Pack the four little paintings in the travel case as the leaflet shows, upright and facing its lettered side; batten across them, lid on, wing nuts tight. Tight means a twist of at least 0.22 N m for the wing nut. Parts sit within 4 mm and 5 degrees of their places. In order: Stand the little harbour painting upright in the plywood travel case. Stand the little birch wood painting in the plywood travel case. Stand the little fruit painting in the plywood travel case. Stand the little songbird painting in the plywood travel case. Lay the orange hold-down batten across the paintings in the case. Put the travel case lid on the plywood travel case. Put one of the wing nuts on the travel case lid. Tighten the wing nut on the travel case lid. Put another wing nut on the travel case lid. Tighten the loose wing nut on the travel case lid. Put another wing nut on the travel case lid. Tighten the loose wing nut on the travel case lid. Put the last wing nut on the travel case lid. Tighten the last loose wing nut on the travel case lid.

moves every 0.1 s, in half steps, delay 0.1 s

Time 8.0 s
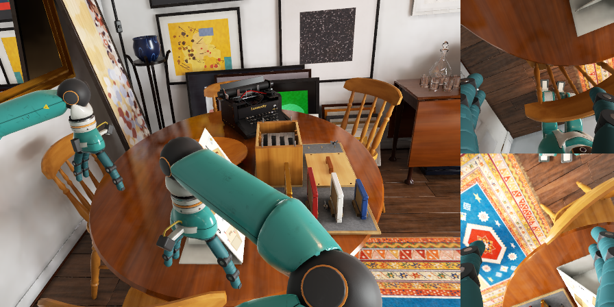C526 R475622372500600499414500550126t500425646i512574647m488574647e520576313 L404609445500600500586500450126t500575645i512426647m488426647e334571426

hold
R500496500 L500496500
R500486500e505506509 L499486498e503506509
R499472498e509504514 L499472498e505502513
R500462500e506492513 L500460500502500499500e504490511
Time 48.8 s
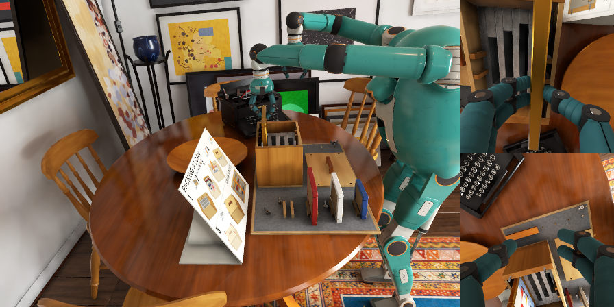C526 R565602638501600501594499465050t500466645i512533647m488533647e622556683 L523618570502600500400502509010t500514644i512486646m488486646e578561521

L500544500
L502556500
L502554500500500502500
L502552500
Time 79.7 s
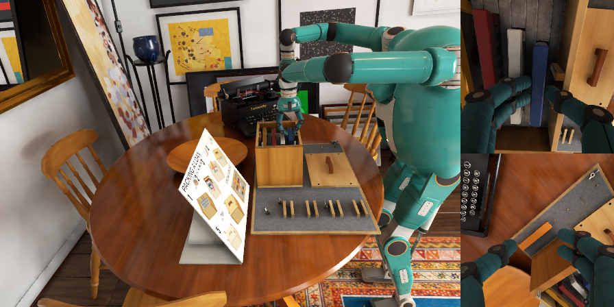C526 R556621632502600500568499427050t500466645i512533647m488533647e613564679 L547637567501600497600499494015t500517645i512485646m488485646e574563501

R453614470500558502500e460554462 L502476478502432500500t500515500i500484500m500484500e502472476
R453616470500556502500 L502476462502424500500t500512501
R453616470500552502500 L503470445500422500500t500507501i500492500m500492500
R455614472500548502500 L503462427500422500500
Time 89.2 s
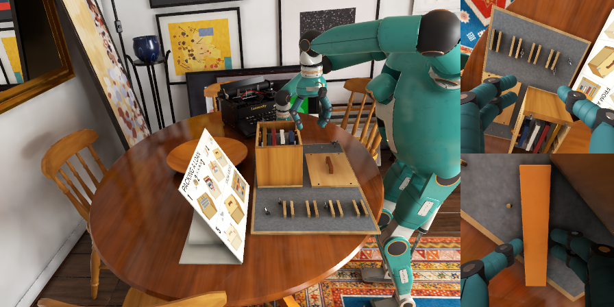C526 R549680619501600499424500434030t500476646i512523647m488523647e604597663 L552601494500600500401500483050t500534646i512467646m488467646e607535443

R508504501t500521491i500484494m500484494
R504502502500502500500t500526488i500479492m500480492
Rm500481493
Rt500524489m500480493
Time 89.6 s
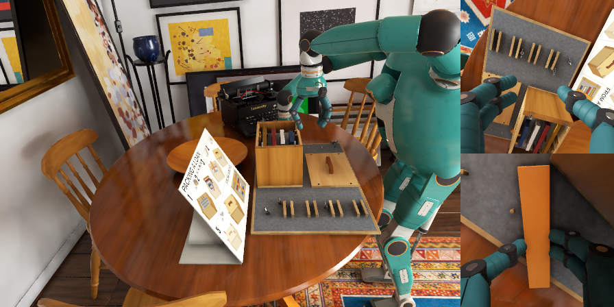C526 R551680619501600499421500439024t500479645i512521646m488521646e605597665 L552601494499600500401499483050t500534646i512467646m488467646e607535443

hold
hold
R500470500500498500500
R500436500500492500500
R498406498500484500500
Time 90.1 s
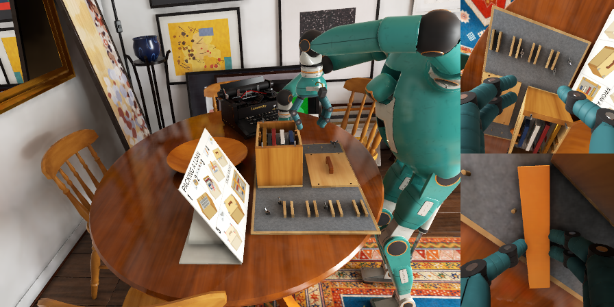C526 R551678619501600499421500438024t500480644i512521646m488521646e605596665 L552601494500600500401500483050t500534646i512467646m488467646e607535443

R500390498500478500500e496438516 L500500500
R500380500500474500500e498432516
R500380498500472498500e497436512
R499382490500472498500e492442503
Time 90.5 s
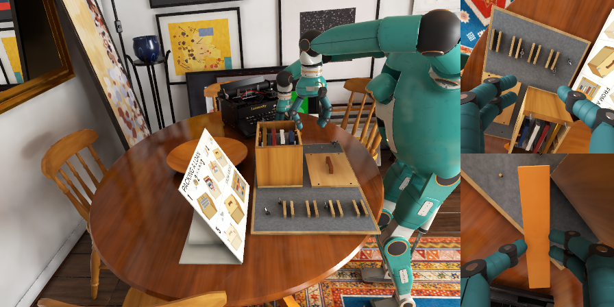C526 R551655619500600499431499427024t500480644i512521646m488521646e605584669 L552600494499600500401499483050t500534646i512467646m488467646e607535443

R494388476500470500500e485446491
R485402449500466500500
R479428422500462498500
R471462400500464498500
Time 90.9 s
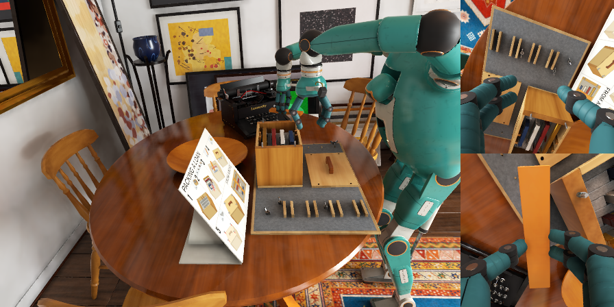C526 R549632614500600499450499414024t500480644i512521646m488521646e602573667 L552600494499600500401499483050t500534646i512467646m488467646e607535443

R468492389500470500500
R467510385500474500500
R467514387500478500500
R470520390500478502500
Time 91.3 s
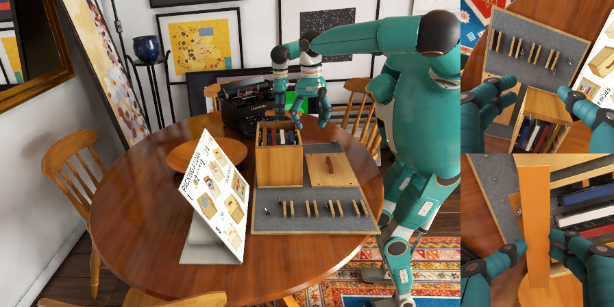C526 R543628591502600499472499404024t500480644i512521646m488521646e590572648 L552601494500600500401500483050t500534646i512467646m488467646e607535443

R473522400500480502500e477504402
R479524426500482502500e485504423
R486522453500484502500e493506450
R494516478498490500500
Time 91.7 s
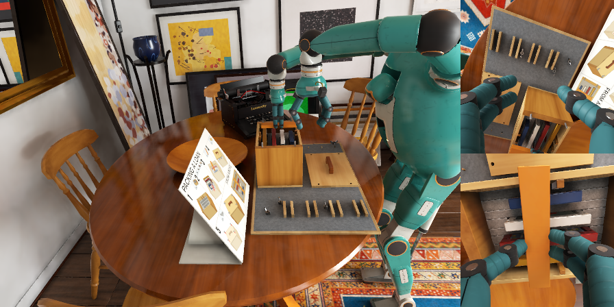C526 R537632570501600500486500401024t500480644i512521646m488521646e585574627 L552600493499600500401499483050t500534646i512467646m488467646e607535443

R497502494
hold
hold
hold
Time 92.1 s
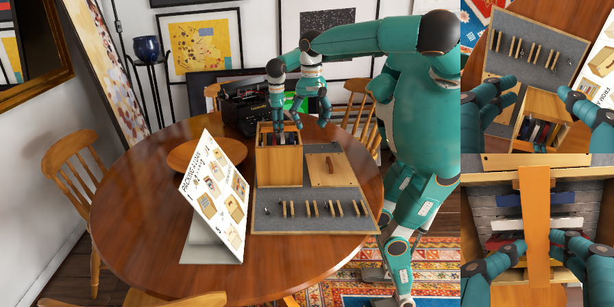C526 R536634567501600499491499400024t500480644i512521646m488521646e584575624 L552601494499600500401499483050t500534646i512467646m488467646e607535443

hold
hold
R496504500
R492508503
R490510503500498502500
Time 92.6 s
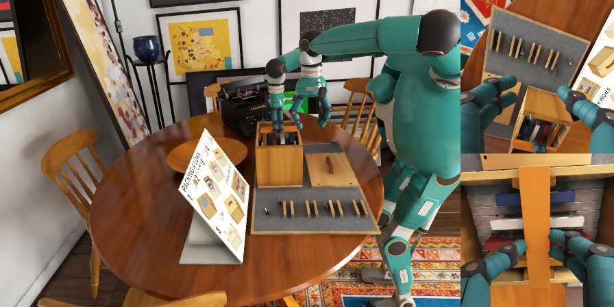C526 R536635567501600499491499400024t500480644i512521646m488521646e584575624 L552601494499600500401499483050t500534646i512467646m488467646e607535443

R490508503
R494506501
R498502500
hold
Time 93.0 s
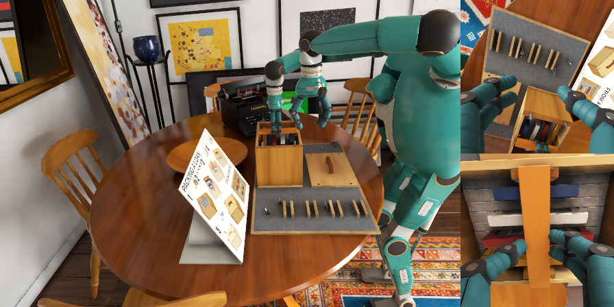C526 R534636568500600499491499400024t500480644i512521646m488521646e584576624 L552601494500600500401500483050t500534646i512467646m488467646e607535443

hold
R500502500
R500506500
R500510500
R500510500
R500510500
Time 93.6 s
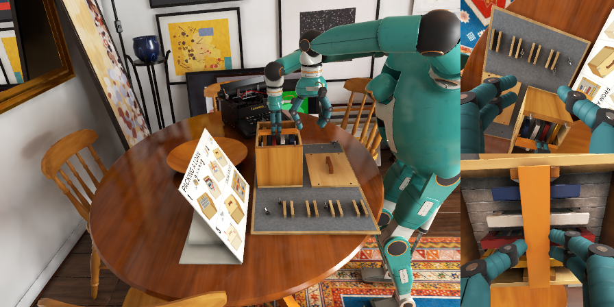C526 R534637568500600499491499400024t500480644i512521646m488521646e584576624 L552601494500600500401499483050t500534646i512467646m488467646e607535443

R500510500
R500510500
R500510500
hold
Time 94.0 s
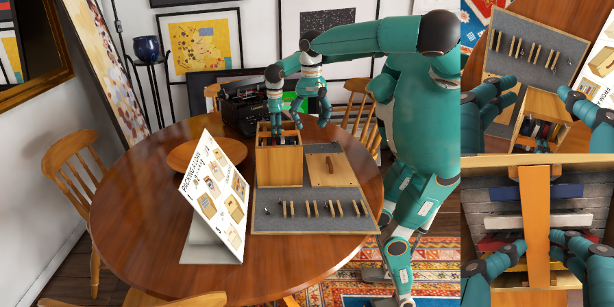C526 R534640568500600499492499400024t500480644i512521646m488521646e585578623 L552601494500600500401499483050t500534646i512467646m488467646e607535443

R500502498
hold
R500500500
hold
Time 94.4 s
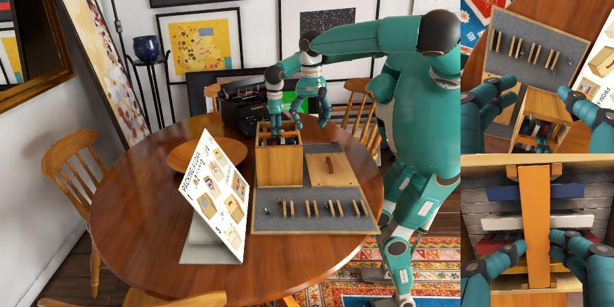C526 R534640568500600499492499400024t500480644i512521646m488521646e585578623 L552601494500600500401499483050t500534646i512467646m488467646e607535443

Rt500512496i500489497m500490497
Rt500499500i500499500m500499500
R500498500t500498500i500501500m500501500
R500498500t500498500i500503500m500503500
R500480500500494498500t500498500i500504500m500504500
R500452500500482498500
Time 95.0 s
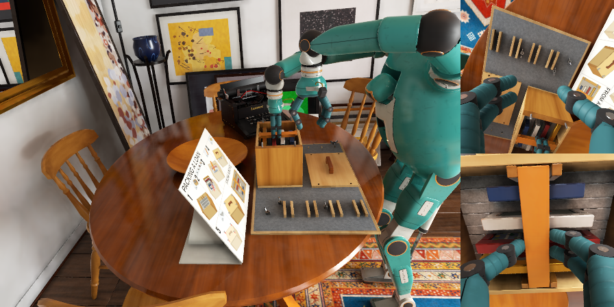C526 R534640568500600499491499400029t500477645i512522646m488522646e585578623 L552601494500600500401500483050t500534646i512467646m488467646e607535443

R506440499500464500500t500498500
R518452496502442500500t500497500i500502500m500502500
R540470494502430500500
R565488490500426500500e505490536
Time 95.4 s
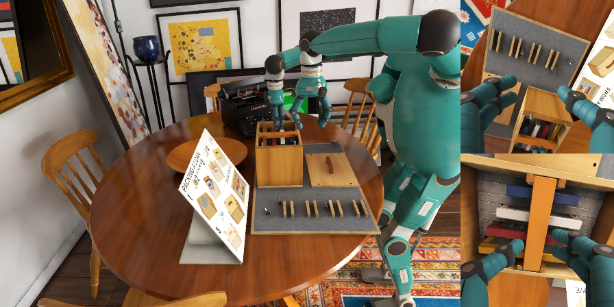C526 R536630567501600500518499402034t500474645i512526646m488525646e584573624 L552601494499600500401499483050t500534646i512467646m488467646e607535443

R589504488500428498500m500501500
R603516486500434498500
R605526486500436498500
R601528487500432500500t500499500
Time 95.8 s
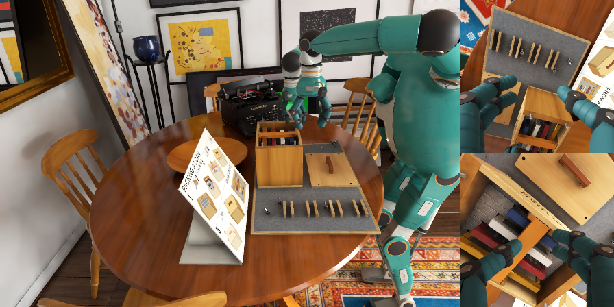C526 R554630565501600500565499424037t500473645i512527646m488527646e586573632 L552601494500600500401500483050t500534646i512467646m488467646e607535443

R593532487500428500500
R583538488500426498500
R573554489502438498500e502524500
R567570490502454498500
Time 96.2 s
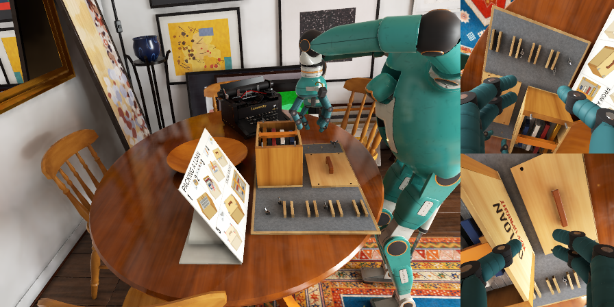C526 R574637563501600501595499468038t500472645i512527646m488527646e587578636 L552601494500600500401500483050t500534646i512467646m488467646e607535443

R554584493500472500500
R540596494
R524592498
R512572499
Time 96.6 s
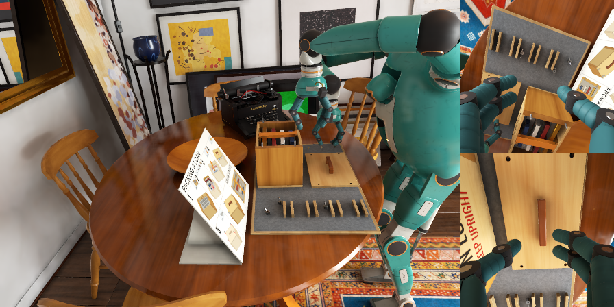C526 R586654561501600501600499491038t500472645i512527646m488527646e588587635 L552601494500600500401500483050t500534646i512467646m488467646e607535443

R504544500
R500520500500500500500
R500504500
hold
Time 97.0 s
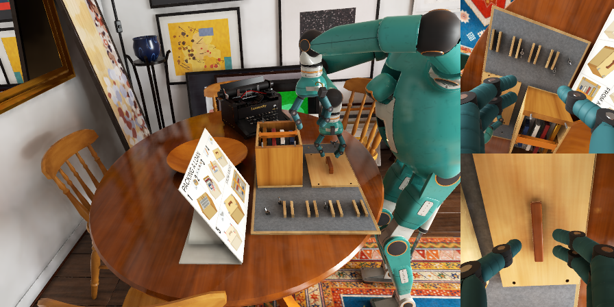C526 R588665561501600501600499491038t500472645i512527646m488527646e589594634 L552601494499600500401499483050t500534646i512467646m488467646e607535443

hold
hold
R500520498t500504500i500495500m500495500
R500540496498498502500
R500546496
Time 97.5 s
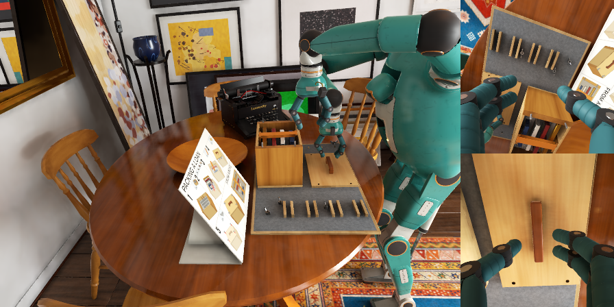C526 R588667561501600501600499491036t500472645i512526646m488526646e590594634 L552601494499600500401499483050t500534646i512467646m488467646e607535443

R500538498t500504500i500495500m500495500
R500522500i500495500m500496500
Rt500504500m500495500
Rt500504500i500495500m500495500
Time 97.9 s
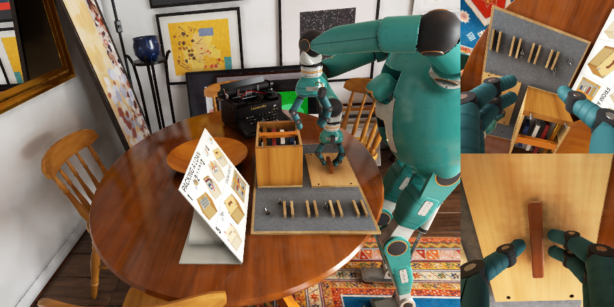C526 R588675561500600501600500492025t500478645i512520646m488520646e591599633 L552601494500600500401500483050t500534646i512467646m488467646e607535443

Ri500495500m500495500
R500500500t500503501m500495500
Rt500503501i500498500m500495500
Rt500504501i500501500m500501500
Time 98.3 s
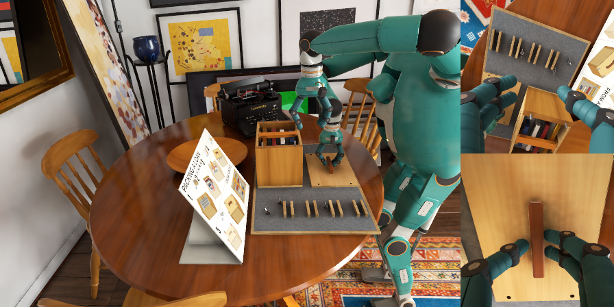C526 R588674561500600500600500492017t500481645i512515647m488515647e591599633 L552601494499600500401499483050t500534646i512467646m488467646e607535443

Rt500505500i500501500m500501500
Rt500502499i500499499m500498499
Rt500510496i500491497m500489497
R502494500t500519491i500483494m500481493
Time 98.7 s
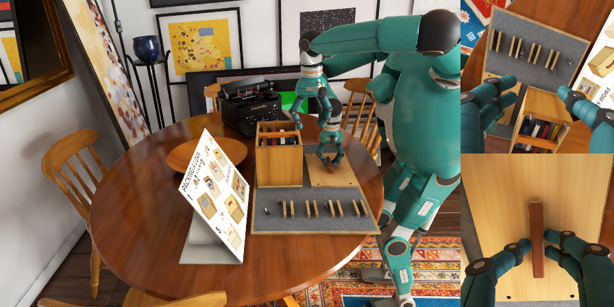C526 R588674561500600500600500492014t500485646i512516647m488515647e591599633 L552601494499600500401499483050t500534646i512467646m488467646e607535443

R500462500t500525486i500479491m500478490
R496424498
R496392498t500525486m500479490
R498378500
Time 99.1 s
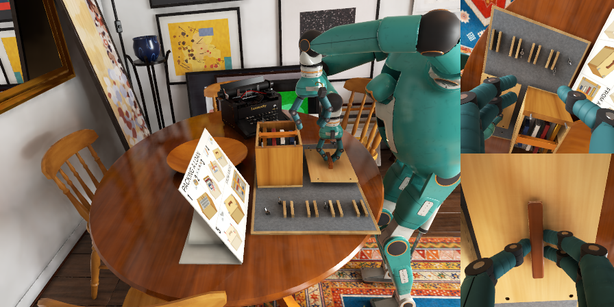C526 R588667561500600500600500492010t500486645i512513646m488513646e590595634 L552601494499600500401499483050t500534646i512467646m488467646e607535443

R494372501
R490372501
R472376505
R450388507500500498500
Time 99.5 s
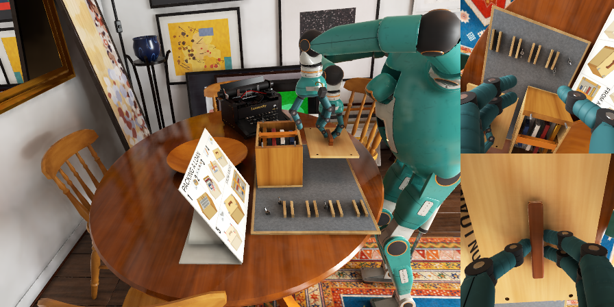C526 R586640561500600500600500491010t500486645i512513646m488513646e587579635 L552601494500600500401499483050t500534646i512467646m488467646e607535443

R421414511
R395442514
R379470517e497476486
R377490517e494486474
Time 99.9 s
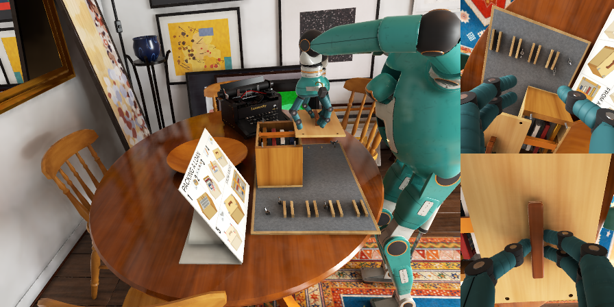C526 R570621563501600500600499491010t500486645i512513646m488513646e586569635 L552601494499600500401499483050t500534646i512467646m488467646e607535443

R377500517e493496465
R387508515e492500457
R411514512
R442518507
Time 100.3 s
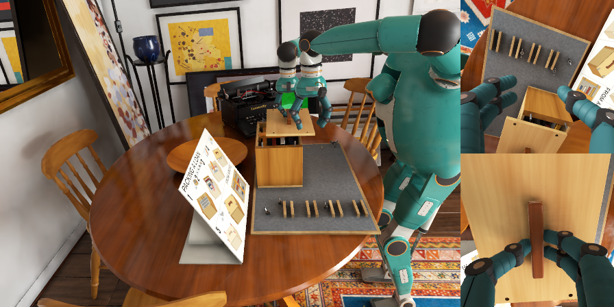C526 R544620566501600500600499491010t500486645i512513646m488513646e585567628 L552601494499600500401499483050t500534646i512467646m488467646e607535443

R472512505
hold
R498500500
hold
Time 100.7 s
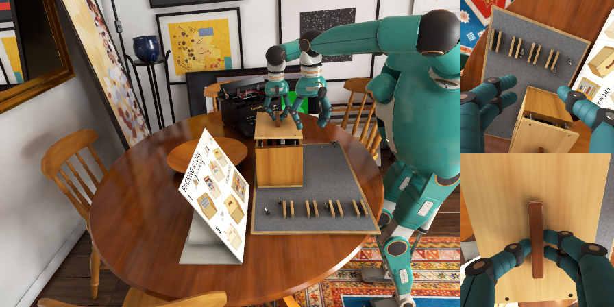C526 R536623567500600500600500491010t500486645i512513646m488513646e584568624 L552601494499600500401499483050t500534646i512467646m488467646e607535443

R500500500
hold
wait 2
R500504500500500498500
R498510500500498496500
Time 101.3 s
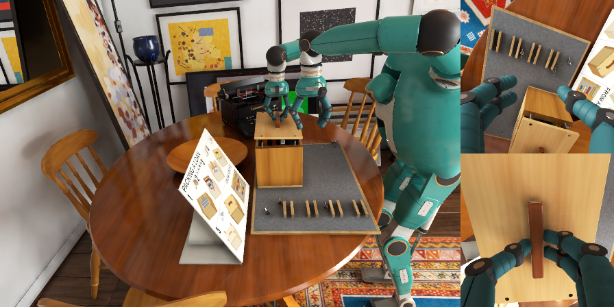C526 R536623567500600500600500491010t500486645i512513646m488513646e584568624 L552601494499600500401499483050t500534646i512467646m488467646e607535443

R498512500499498494500
R498510500
R500504500500500498500
R500500500
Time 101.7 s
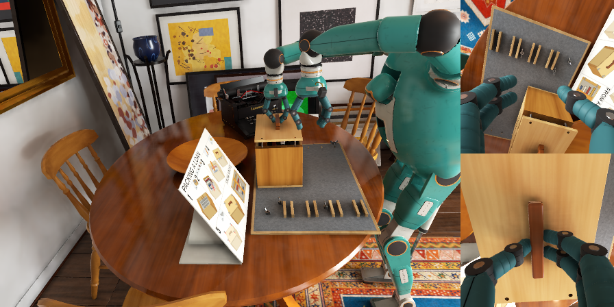C526 R536626567503600500600497492010t500486645i512513646m488513646e584570623 L552601494500600500401500483050t500534646i512467646m488467646e607535443

hold
hold
R500500500
R500504500500500498500
R500508502
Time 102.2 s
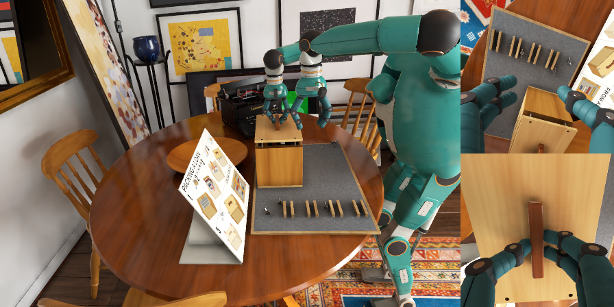C526 R536626567504600500600496492010t500486645i512513646m488513646e584570622 L552601494500600500401499483050t500534646i512467646m488467646e607535443

R500510500
R500510500
R500510500
R500510500
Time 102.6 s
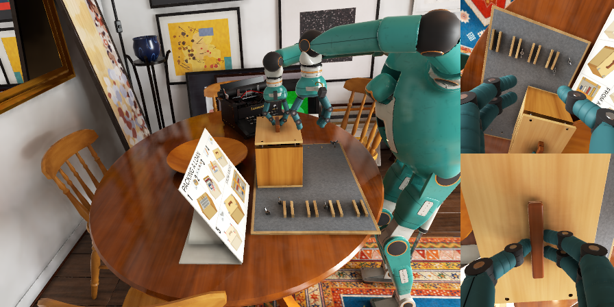C526 R536628567505600500600495492010t500486645i512513646m488513646e584571622 L552601494500600500401500483050t500534646i512467646m488467646e607535443

R500510500
R500510500
R500510500
R502506500
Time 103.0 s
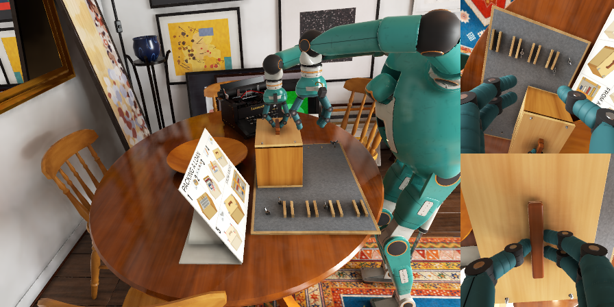C526 R536631567505600500600495492010t500486645i512513646m488513646e584573622 L552601494500600500401499483050t500534646i512467646m488467646e607535443

hold
R500498500
hold
Rt500524487m500478489
R500500500t500512495i500490497m500488496
R500498500t500501500i500499500m500499500
Rt500499500i500501500m500501500
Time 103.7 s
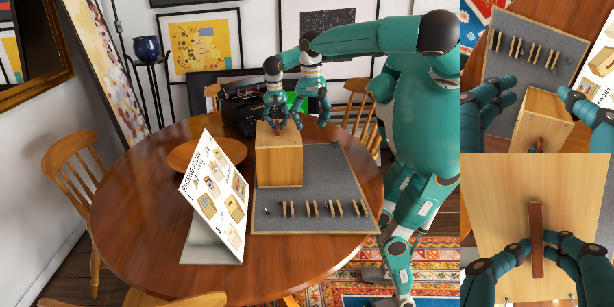C526 R536632567504600500600496492010t500486645i512513646m488513647e584573622 L552601494500600500401499483050t500534646i512467646m488467646e607535443

R500498500t500498500i500503500m500503500
R500478500502506500500t500497499i500503499m500503499
R500444500502516500500t500496499i500504499m500506499
R515434513500534500500t500496500i500504500m500505500
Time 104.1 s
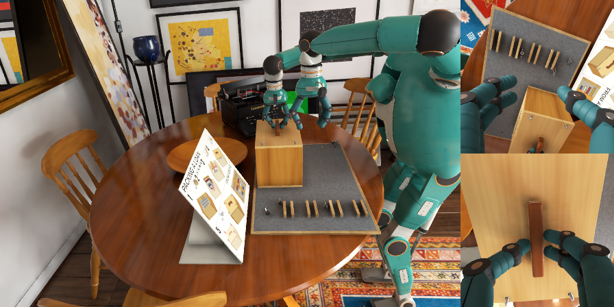C526 R536630567505600500599495491016t500483645i512516646m488516647e584572622 L552601494500600500401500483050t500534646i512467646m488467646e607535443

R541454534500556500500m500503500e510474567
R566488558500564500500
R583514573500558500500
R592534578500552500500
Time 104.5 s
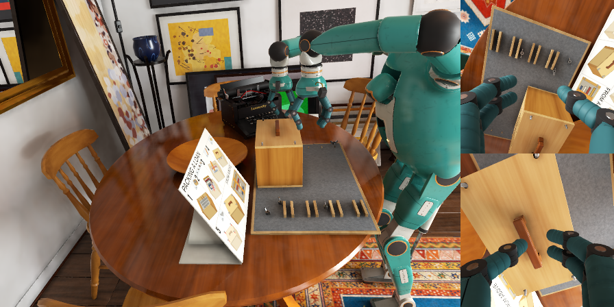C526 R543620574504600499590496457023t500479645i512520646m488520646e586567634 L552601493499600500401499483050t500534646i512467646m488467646e607535443

R594540580500552500500
R596544579500554500500
R596544579500556498500
R594544580500556498500e571508594
